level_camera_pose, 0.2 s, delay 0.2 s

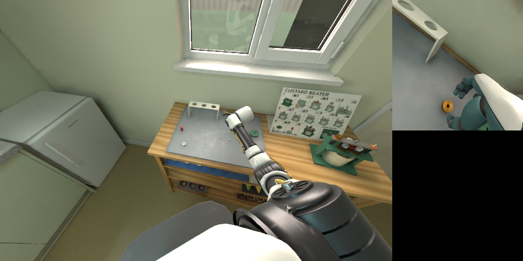R 254 631 600, 0 100 0, 25 0 97, 42, tips 15 18 124, 23 75 125, 6 76 125, -10 40 66, -22 40 59. Base. Head -25 48. Camera 1542, 0 74 67, 100 0 0
R564658400500600500525500597042t500500500i500500500m500500500r500500500l500500500 B500500500 E500500

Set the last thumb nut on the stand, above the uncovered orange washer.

R564660400500600500525500597042t500499500m500501500r500500499l500500499
